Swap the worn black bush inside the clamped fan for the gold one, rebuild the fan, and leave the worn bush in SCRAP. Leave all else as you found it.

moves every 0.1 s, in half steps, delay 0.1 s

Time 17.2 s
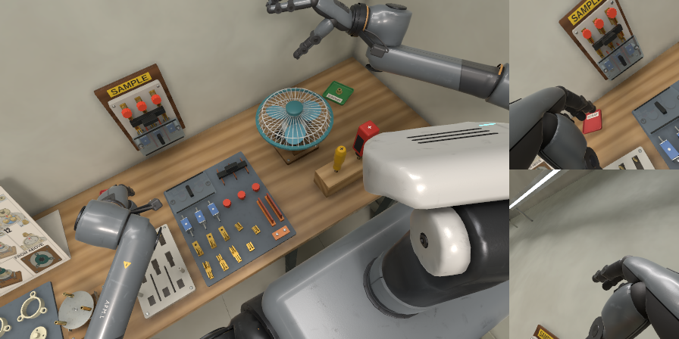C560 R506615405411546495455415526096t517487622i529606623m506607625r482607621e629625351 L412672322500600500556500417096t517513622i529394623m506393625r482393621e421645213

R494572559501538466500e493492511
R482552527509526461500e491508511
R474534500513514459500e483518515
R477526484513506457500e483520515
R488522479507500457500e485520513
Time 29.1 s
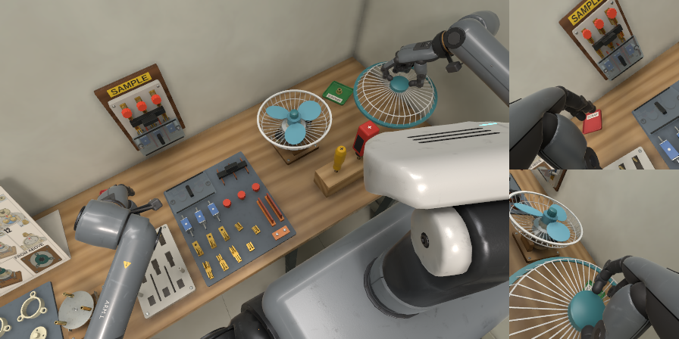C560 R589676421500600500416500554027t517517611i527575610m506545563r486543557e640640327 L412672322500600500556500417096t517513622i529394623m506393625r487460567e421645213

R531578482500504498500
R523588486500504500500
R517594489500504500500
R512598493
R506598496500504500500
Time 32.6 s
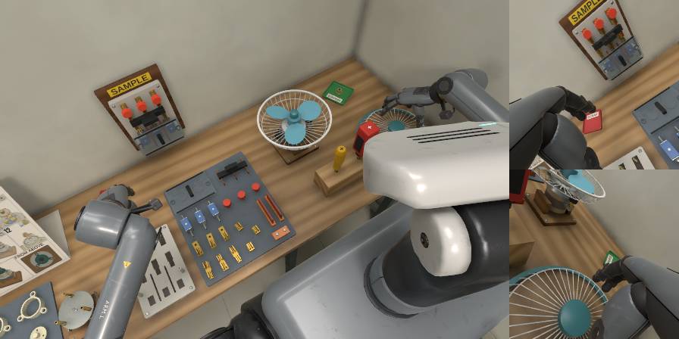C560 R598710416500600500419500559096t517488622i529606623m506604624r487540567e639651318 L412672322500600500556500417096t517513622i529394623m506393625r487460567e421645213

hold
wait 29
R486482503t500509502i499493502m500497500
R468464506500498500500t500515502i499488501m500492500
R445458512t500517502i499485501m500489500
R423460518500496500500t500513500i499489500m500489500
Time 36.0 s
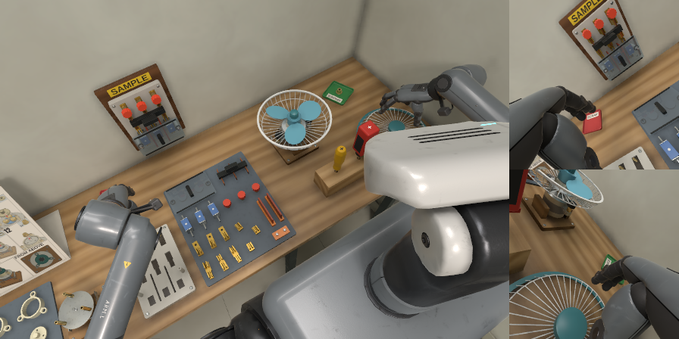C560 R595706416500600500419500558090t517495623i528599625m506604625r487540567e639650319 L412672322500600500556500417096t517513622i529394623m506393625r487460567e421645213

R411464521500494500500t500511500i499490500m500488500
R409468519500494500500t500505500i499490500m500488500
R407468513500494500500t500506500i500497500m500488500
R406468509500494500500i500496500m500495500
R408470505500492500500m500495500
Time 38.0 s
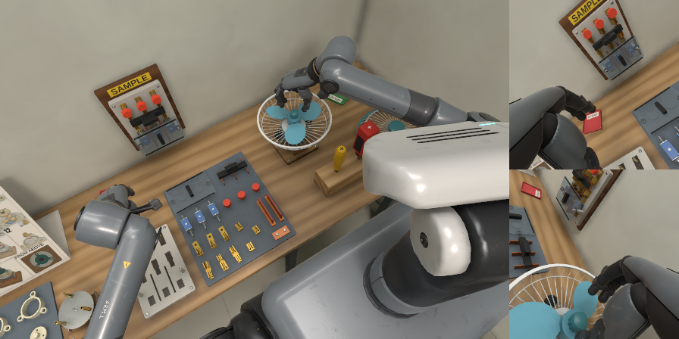C560 R512682410500600500409500542050t517514623i527580624m506580624r487540567e608654356 L412672322500600500556500417096t517513622i529394623m506393625r487460567e421645213

R502518500t500503500i500497500m500497500
R502536500t500509500i499492500m500492500
R500542500t500512500i499488500m500488500
R500536500t500511500i499488500m500488500
R500522500t500510500i499488500m500488500
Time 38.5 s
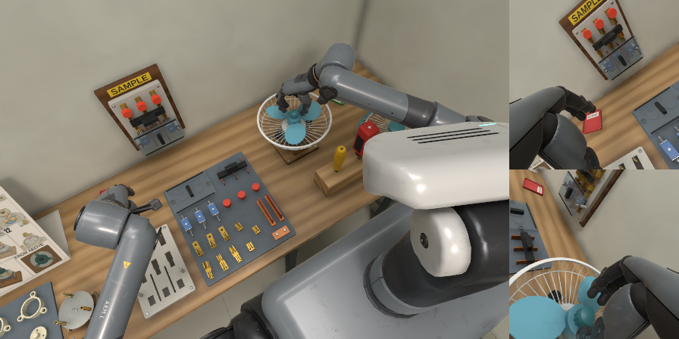C560 R512688410500600500409500542035t517521623i526573625m506573625r487540567e608656355 L412672322500600500556500417096t517513622i529394623m506393625r487460567e421645213

Rt500503500
Rt501505498i500499499m500499498r500500499
Rt502518494i500495497m500496496r500500497
Rt503530488i499488495m500490494
Rt503530488i499487495m500489495r500500497
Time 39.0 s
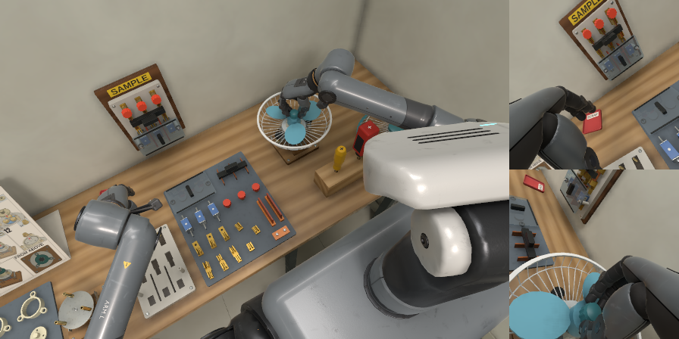C560 R512691410500600500409500542019t517527623i525564624m506563623r487540566e608657354 L412672322500600500556500417096t517513622i529394623m506393625r487460567e421645213

Rt503531488i499484495m500486495r500500497
Rr500500497
R496494500r500500497
R498484500t504532487r500500497
R498470500
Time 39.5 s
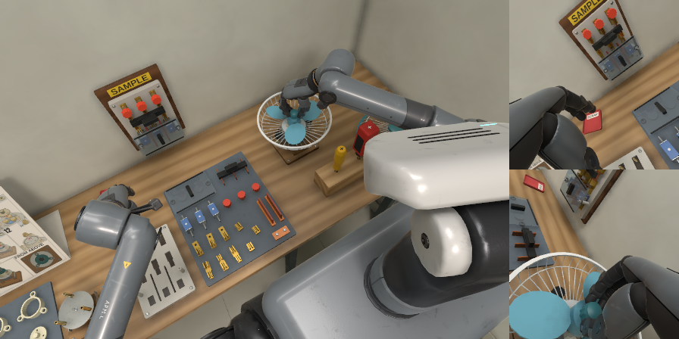C560 R512691410500600500409500542017t517529623i525562624m506562623r487540561e608657354 L412672322500600500556500417096t517513622i529394623m506393625r487460567e421645213

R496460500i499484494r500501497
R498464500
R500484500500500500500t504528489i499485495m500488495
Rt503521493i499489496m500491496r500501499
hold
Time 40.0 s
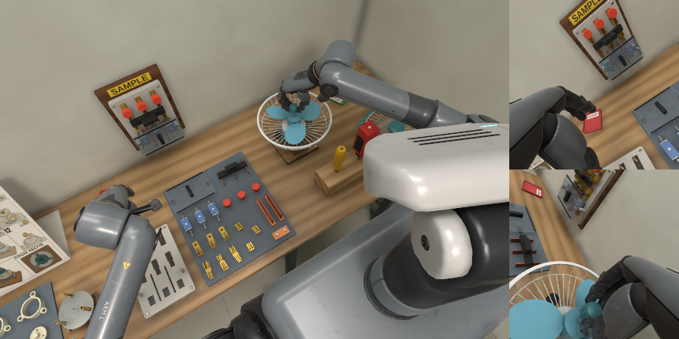C560 R512684410500600500409500542016t517530623i525563624m506562624r487541557e608655356 L412672322500600500556500417096t517513622i529394623m506393625r487460567e421645213

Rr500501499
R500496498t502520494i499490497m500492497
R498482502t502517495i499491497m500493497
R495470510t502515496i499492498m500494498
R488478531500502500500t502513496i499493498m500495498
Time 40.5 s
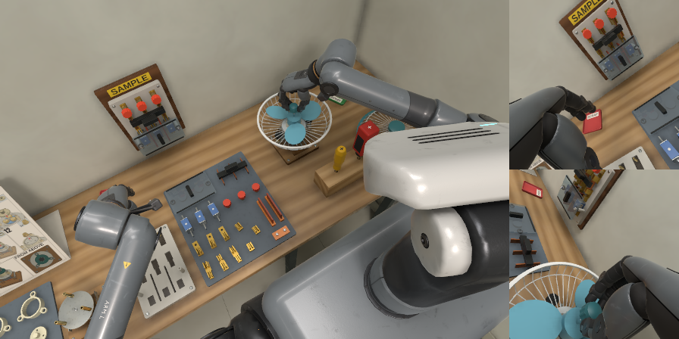C560 R512683410500600500409500542017t517529623i525563624m506563624r486543556e608654356 L412672322500600500556500417096t517513622i529394623m506393625r487460567e421645213

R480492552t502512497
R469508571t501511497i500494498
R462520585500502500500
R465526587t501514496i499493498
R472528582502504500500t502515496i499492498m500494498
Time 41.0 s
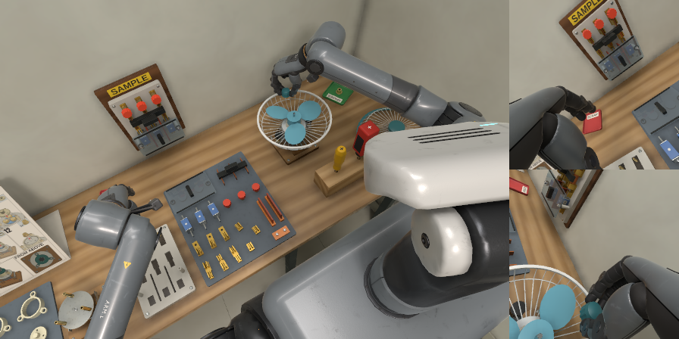C560 R506682426500600499410500543018t517529623i525563624m506563624r486543556e596652363 L412672322500600500556500417096t517513622i529394623m506393625r487460567e421645213

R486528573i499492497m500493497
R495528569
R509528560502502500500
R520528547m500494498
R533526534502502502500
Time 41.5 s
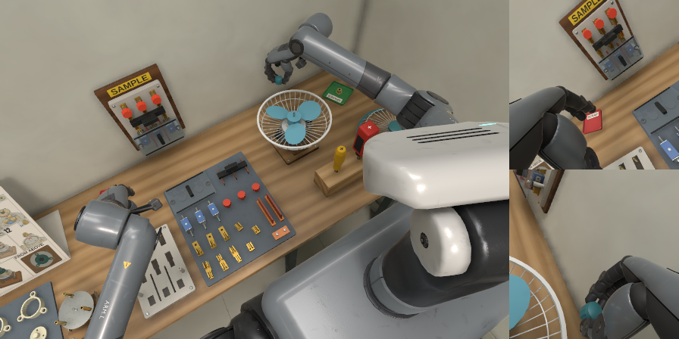C560 R502690446500600499411501545017t517529623i525563624m506563624r486543556e581648369 L412672322500600500556500417096t517513622i529394623m506393625r487460567e421645213

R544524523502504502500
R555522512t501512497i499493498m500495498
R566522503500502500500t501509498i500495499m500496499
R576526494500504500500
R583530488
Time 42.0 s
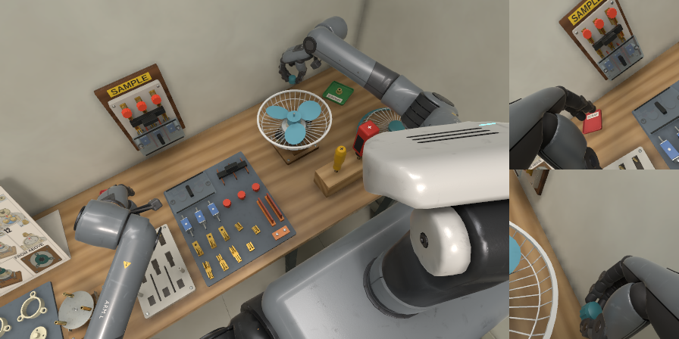C560 R515696452499600500412500547018t517529623i525563624m506563624r486543556e586650368 L412672322500600500556500417096t517513622i529394623m506393625r487460567e421645213

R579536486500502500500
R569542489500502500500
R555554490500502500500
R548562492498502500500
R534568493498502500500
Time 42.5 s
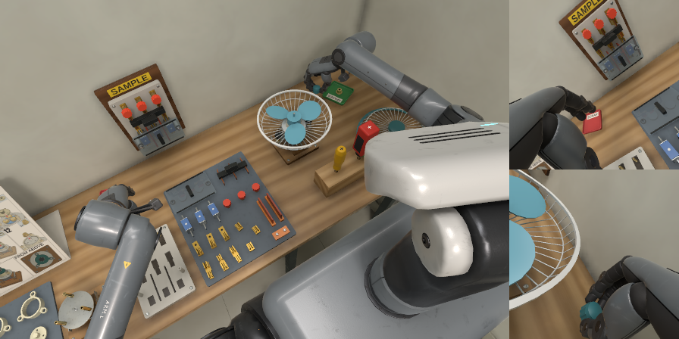C560 R535708448500600501413499549018t517529623i525564624m506563624r486543556e600654361 L412672322500600500556500417096t517513622i529394623m506393625r487460567e421645213

R522568496
R514564497500502498500
R504554500
R500542500
R500530500
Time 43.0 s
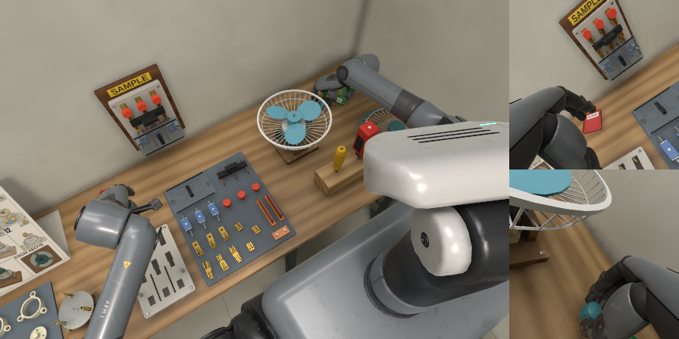C560 R541725447500600500414500551018t517529623i525564624m506563624r486543556e598659358 L412672322500600500556500417096t517513622i529394623m506393625r487460567e421645213

R500516500
hold
Rt502512497i500494498m500495498
Rt502513496i499493498
Rt501511497i500494498m500496498
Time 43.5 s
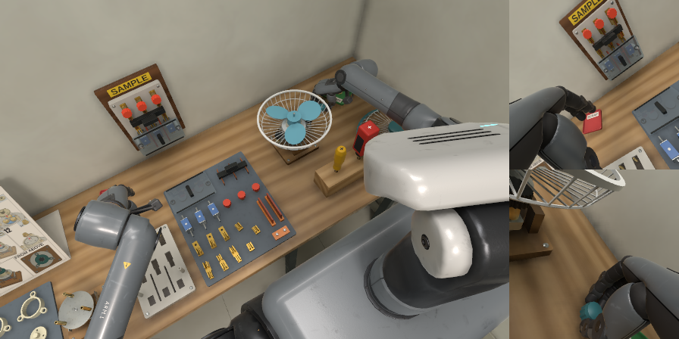C560 R541729448500600500414500551018t517529623i525563624m506563624r486543556e596660358 L412672322500600500556500417096t517513622i529394623m506393625r487460567e421645213

R502502498t500504499i500498500m500499500
Rt500499500i500501500m500501500
Rt500498500i500502500m500501500
Rt500498500i500502500m500502500
Rt500497500i500503500m500503500
R500498500t500494500i501506500m500507500r500499502
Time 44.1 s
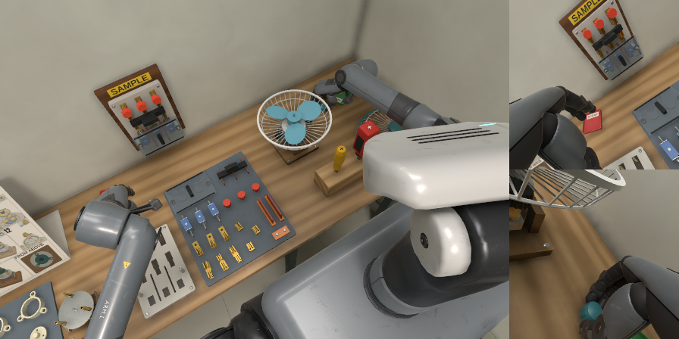C560 R541729447500600500414500551022t517527623i525565624m506565624r486543556e596660358 L412672322500600500556500417096t517513622i529394623m506393625r487460567e421645213

R500480500t500487500i501514500m500513500r500499505
R500456500t500483500i502517500m500516500r500499505
R500438500502502502500t500482500i502517500m500517500r500499505e530480502
R500424498t500489500r500499505
R498410496500504500500r500499505
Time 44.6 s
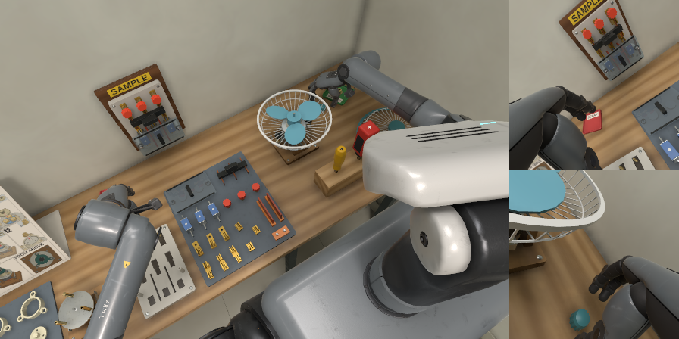C560 R541719447500600501414499551062t517507623i527586624m506585624r487541562e600658358 L412672322500600500556500417096t517513622i529394623m506393625r487460567e421645213

R495402492500506500500
R491402487500508502500
R487408481500508502500
R482420477500506502500
R478430472500506500500
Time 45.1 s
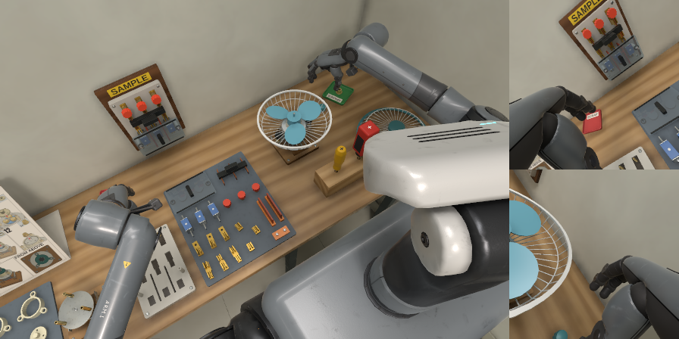C560 R538691443499600501418498557068t517504623i527589624m506589624r487540567e610650358 L412672322500600500556500417096t517513622i529394623m506393625r487460567e421645213

R471444466498506500500
R469456462500504502500
R467470456500504502500
R462480451500504500500
R453490439500506500500
